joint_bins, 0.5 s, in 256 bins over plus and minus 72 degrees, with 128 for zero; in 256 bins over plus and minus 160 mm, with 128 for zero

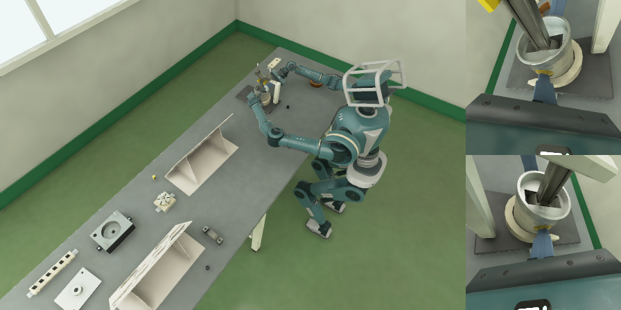R joints 61 29 -42 64 -93 64 -87, 665 -145 66, 40 69 -61, 84 -1 54, 0. L joints 84 17 -91 57 -63 38 -82, 669 -20 65, 37 -71 -60, -84 3 -54, 0. Torso joints 277. Base. Camera -46 1217 1409, 35 -47 -81, -82 -58 -1

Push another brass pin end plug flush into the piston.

127 128 128 129 128 127 128 0 129 129 125 129 130 126 128 0 130 128 128 128
